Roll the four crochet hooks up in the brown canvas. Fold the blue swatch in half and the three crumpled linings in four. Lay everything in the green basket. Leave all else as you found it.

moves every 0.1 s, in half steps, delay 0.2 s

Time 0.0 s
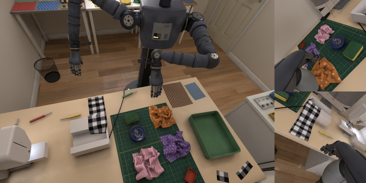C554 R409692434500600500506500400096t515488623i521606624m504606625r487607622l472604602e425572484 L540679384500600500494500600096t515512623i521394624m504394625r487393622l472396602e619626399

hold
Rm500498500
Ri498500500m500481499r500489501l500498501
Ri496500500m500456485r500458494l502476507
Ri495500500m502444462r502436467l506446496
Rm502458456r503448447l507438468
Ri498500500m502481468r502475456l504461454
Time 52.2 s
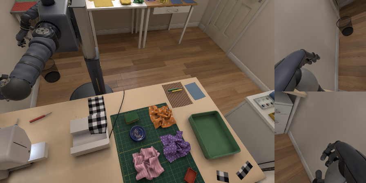C554 R278700502500600500433500426015t517526606i518568608m507544575r490540566l479539559e324637593 L303694372500600500574500433096t515512623i521394624m504394625r487393622l472396602e391619330

R498500496 L500502496 B500500543
R498500496 B500500552
B500500560
R502498499 B500500567
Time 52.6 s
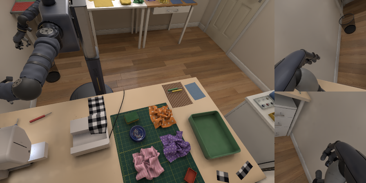C554 R275700490500600500441500419015t517526606i518568608m507544575r490540566l479539559e310637584 L314694363500600500581500441096t515512623i521394624m504394625r487393622l472396602e408619331

L502500499 B499500572
B499500576
R502500499 B500500579
B500500580
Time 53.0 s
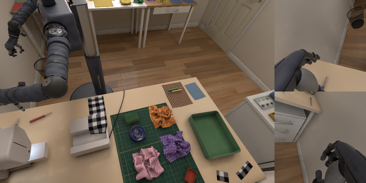C554 R274700465500600500459500409015t517526606i518568608m507544575r490540566l479539559e288637564 L338694349500600500591500459096t515512623i521394624m504394625r487393622l472396602e437619338

B500500579
B500500576
B500500572
B499500567
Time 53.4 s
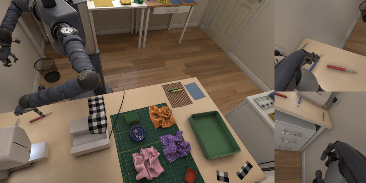C554 R279700437500600500481500402015t517526606i518568608m507544575r490540566l479539559e269637536 L369694339500600500598500481096t515512623i521394624m504394625r487393622l472396602e467619352

B499500560
B500500552
R498500501 B500500542
B500500532
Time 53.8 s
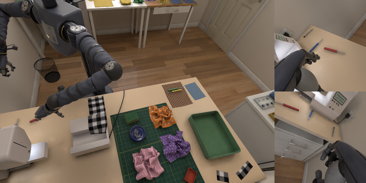C554 R288700416500600500501500400015t517526606i518568608m507544575r490540566l479539559e260637513 L395694337500600500600500501096t515512623i521394624m504394625r487393622l472396602e488619367

L498500501 B500500521
R499500503 L496500502 B500500510
R497500504
hold
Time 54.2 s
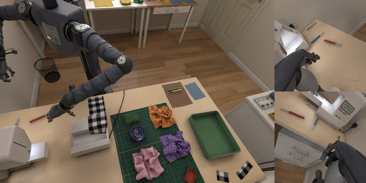C554 R293700407500600500509500400015t517526606i518568608m507544575r490540566l479539559e257637504 L406694338500600500600500509096t515512623i521394624m504394625r487393622l472396602e495619374

hold
hold
hold
Li499500500m500504500
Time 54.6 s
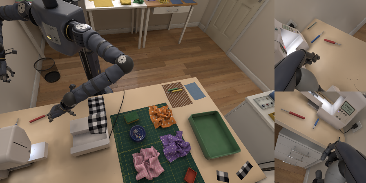C554 R293700408500600500509500400015t517526606i518568608m507544575r490540566l479539559e257637504 L406694338500600500600500509096t515512623i521394624m504394625r487393622l472396602e495619374

Li498500500m500524497r500516501l500505502
Li496500500m501551480r500544493l502529507
Li495500500m502555456r502563465l506558492
Lm502535456r503549448l507559464
Lm501513472r502521456l505534455
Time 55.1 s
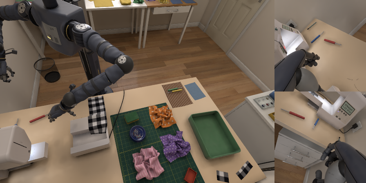C554 R293700408500600500509500400015t517526606i518568608m507544575r490540566l479539559e257637504 L406694338500600500600500509084t515512623i518395624m505432615r487424620l473413608e495619374

Lr501504480l501508465
Lm500501495l500500488
Lt500498501i500502501r500500496l501500495
L492502502t500490501i500511501m500500497
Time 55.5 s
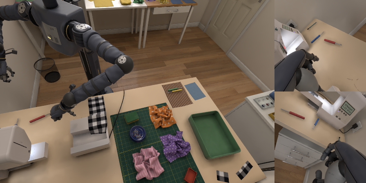C554 R293700408500600500509500400015t517526606i518568608m507544575r490540566l479539559e257637504 L406694338500600500600500509071t515512623i515396624m506456578r490460570l478461563e495619374

L480504501t500488501i500512501r500499496
L465506502t500487501i500512497l500500499
L452508503500498500500i500510489
L435512505i501512482
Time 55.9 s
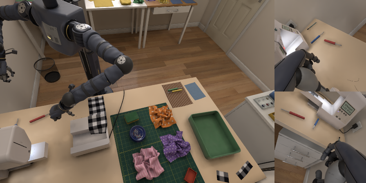C554 R293700408500600500509500400015t517526606i518568608m507544575r490540566l479539559e257637504 L403695338500600500600500509057t515504624i515408626m506456574r490460567l479461560e492619371

L425514503500498500500t500499497i501510485
L420516501t500495493i501510492
L419516500498498501500t500490486i501510498e428496449
L419518500t500489484i500505500
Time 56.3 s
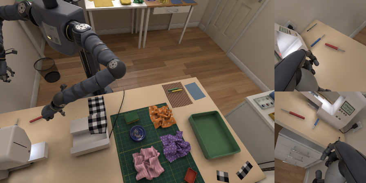C554 R293700408500600500509500400015t517526606i518568608m507544575r490540566l479539559e257637504 L389698339500600500599500510042t515496624i516423608m506456574r490460566l479461560e481619361

L419518497498498501500t500490487i500505500
L421522496500498500500t501491494
L421520491500498500500t501490498i500502500
L422520489t501497499i501505498m500500499r500500499l500500499
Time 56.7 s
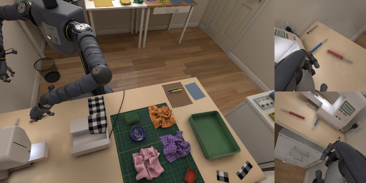C554 R293700408500600500509500400015t517526606i518568608m507544575r490540566l479539559e257637504 L371702339500600500599500512024t516483607i517431608m506456574r490460566l479461560e464620352

L421522487498498501500t500503500i500501500m501500500r500501500l500499500
L422522484t501498500r500500501l500499500e424514483
L423522482498498501500t501494499i501505499m500500499r500500499l500500499e421512487
L423522482500498500500t500499500i500499501m500500501r500499500l500501500
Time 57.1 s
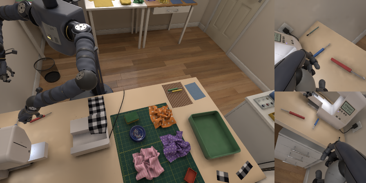C554 R293700408500600500509500400015t517526606i518568608m507544575r490540566l479539559e257637504 L354707337500600500599500513019t517479606i517434607m506456574r490460566l479461559e447624348

L423520482500498500500t500499500
L424522479498498501500i499496501m500500501r500500501
L426528480498496501500
L429532481t500499500
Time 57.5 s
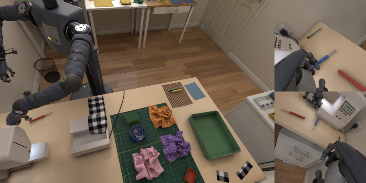C554 R293700408500600500509500400015t517526606i518568608m507544575r490540566l479539559e257637504 L337711333501600500599499514016t517475606i517433608m507456574r490459566l478461559e430629347

L433538481
L447546480498498501500
L464548483
L479538486
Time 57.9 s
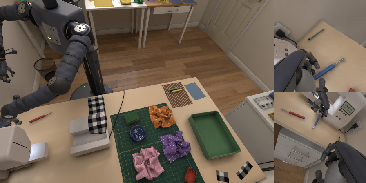C554 R293700408500600500509500400015t517526606i518568608m507544575r490540566l479539559e257637504 L322719329501600500599499516015t517474606i517432608m506456574r490460566l478461559e414639351

L488528490
L495514494
L499506498
hold
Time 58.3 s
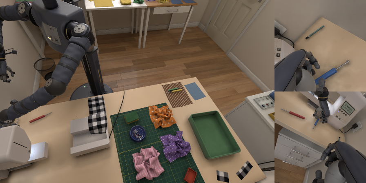C554 R293700408500600500509500400015t517526606i518568608m507544575r490540566l479539559e257637504 L318727326500600500599500516015t517474606i517432608m506456574r490460566l478461559e409645354

L500500500
hold
L500502500
L500506500
L500512500
L500518500
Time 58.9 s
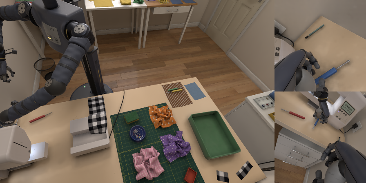C554 R293700408500600500509500400015t517526606i518568608m507544575r490540566l479539559e257637504 L318727326500600500599500516015t517474606i517432608m506456574r490460566l478461559e408646355

L500520500e489510508
L500520500e489510510
L500516500e493512508
L500512500e494510505
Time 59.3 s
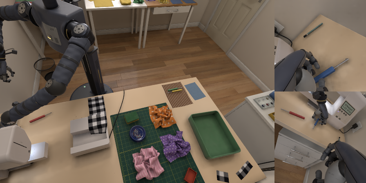C554 R293700408500600500509500400015t517526606i518568608m507544575r490540566l479539559e257636504 L318731326500600500599500516015t517474606i517432608m506456574r490460566l478461559e407648357

L500506500e496504502
Le497500499
hold
hold
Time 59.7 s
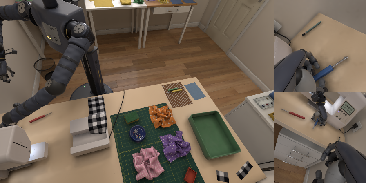C554 R293700408500600500509500400015t517526606i518568608m507544575r490540566l479539559e257637504 L317733326500600500599500516015t517474606i517432608m506456574r490460566l478461559e406649357

hold
hold
L502500499
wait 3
L500504500
L500508500
L500510500
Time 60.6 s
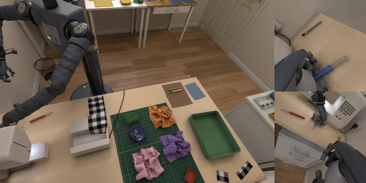C554 R293700408500600500509500400015t517526606i518568608m507544575r490540566l479539559e257637504 L318733326500600500599500516015t517474606i517432608m506456574r490460566l478461559e406649357

hold
hold
hold
L503506501i500499501
hold
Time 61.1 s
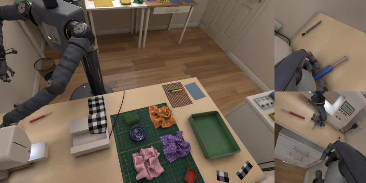C554 R293700408500600500509500400015t517526606i518568608m507544575r490540566l479539559e257637504 L317734326500600500599500517015t517474606i517433607m506456574r490460566l478461559e406650358

hold
Lt500495500i500504501
hold
hold
L501504502i500504500
